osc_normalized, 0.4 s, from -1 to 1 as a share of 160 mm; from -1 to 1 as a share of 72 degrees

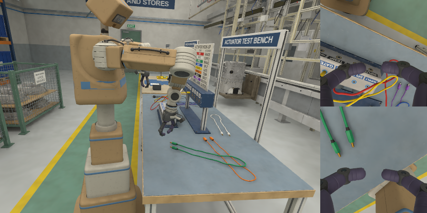R 314 -201 106, -8 11 -99, -83 -56 0, 22, tips 0 -20 130, 0 19 131. L 303 361 239, 0 -1 -100, -29 96 -1, 22, tips 0 19 130, 0 -19 131. Base. Camera 30 -1012 550, 27 91 -32, 96 -27 5

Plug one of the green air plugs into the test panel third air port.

[0.001, 0.003, 0.000, 0.000, 0.000, 0.000, 0.65, 0.000, 0.000, 0.000, 0.000, 0.000, 0.000, -0.001, 0.002, 0.000, 0.000, 0.000, 0.000, 0.65, 0.000, 0.000, 0.000, 0.000, 0.000, 0.000, 0.186, -0.081, 0.145]
